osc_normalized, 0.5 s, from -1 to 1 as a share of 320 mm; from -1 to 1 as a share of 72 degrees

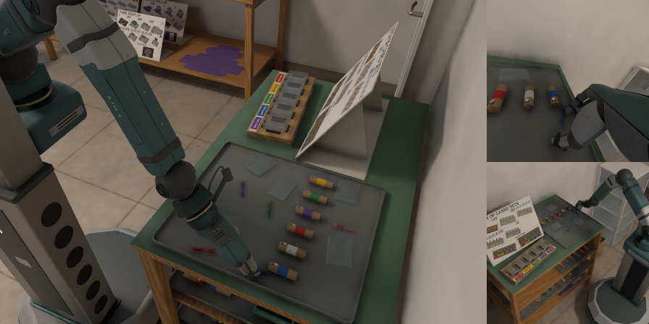R -52 -623 19, 30 -26 -92, -65 -76 1, 30, tips 16 14 125, 16 76 125, 6 44 74. Base. Camera -452 -772 694, 68 28 -68, 38 -93 0

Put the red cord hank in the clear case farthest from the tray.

[0.001, -0.006, 0.105, 0.003, 0.061, 0.067, 0.40, 0.000, 0.011, 0.000, -0.002, -0.003, 0.000, 0.000, 0.000, 0.000, 0.000, 0.000, 0.000]
